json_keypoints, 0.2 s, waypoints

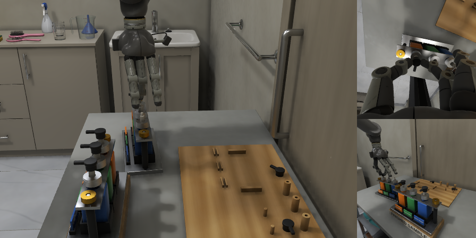R 414 413 165, 2 -5 -100, 52 -85 5, 18, tips 0 -21 174, 30 97 176, 0 19 178, -30 94 176. Camera 748 -539 537, -20 89 -42, 98 22 0
{"arm": {"points": [411.7, 419.3, 285.2, 404.5, 429.3, 164.3, 424.1, 397.2, 166.4], "thumb": [0.0, -21.5, 174.3], "index": [30.3, 97.3, 175.6], "middle": [0.0, 19.5, 177.6], "ring": [-30.3, 94.4, 176.1]}}

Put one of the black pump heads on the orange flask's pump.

{"arm": {"points": [411.6, 419.4, 284.5, 403.2, 431.4, 163.6, 425.1, 395.5, 165.8], "thumb": [0.0, -24.5, 174.3], "index": [30.3, 97.0, 175.8], "middle": [0.0, 22.5, 177.6], "ring": [-30.3, 94.0, 176.2]}}
